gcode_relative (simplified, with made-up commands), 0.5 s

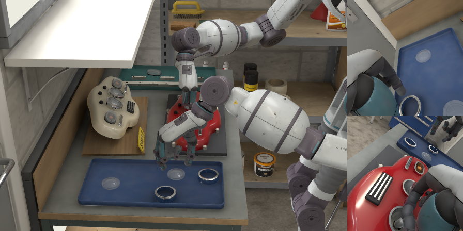R 500 -71 53, 0 1 -100, 0 100 1, 0, tips 22 50 131, 30 63 133, 9 56 77. L 527 365 103, -1 1 -100, -94 -34 0, 33, tips 21 -21 153, 22 -94 155, 8 -54 93. Base. Camera 451 1592 925, 6 -88 -48, -100 -6 -1

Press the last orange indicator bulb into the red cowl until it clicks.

T1 G91 G1 X8.6 Y-4.3 Z14.6 A-0.5 B0.3 C0.0 S0.0
T1 M100 (thumb) -2.4 -13.8 6.9
T1 M100 (index) -2.0 12.9 7.7
T1 M100 (middle) 0.0 -1.7 4.5
T2 G91 G1 X0.0 Y0.0 Z0.0 A0.0 B0.0 C0.0 S32.6
